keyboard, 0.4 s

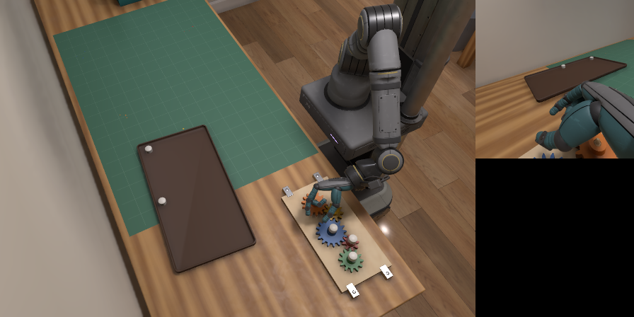R 187 927 451, -35 60 -72, -90 0 43, 19, tips 13 17 104, 13 61 106, 5 37 62. Base. Camera 1010, -1 83 56, 100 1 0

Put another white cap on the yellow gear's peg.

> a85 w25 e8 x1
